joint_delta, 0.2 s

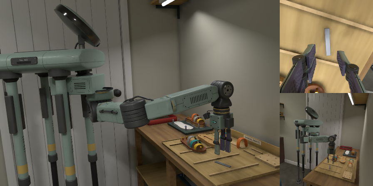R joints 58 97 -82 87 -83 98 -102, 768 -135 875, -1 0 -100, -73 -68 0, 40. Torso joints 600. Base. Camera 590 -1091 1259, -15 98 -15, 99 14 -6

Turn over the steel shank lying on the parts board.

R496495495476486492437500 B500500500
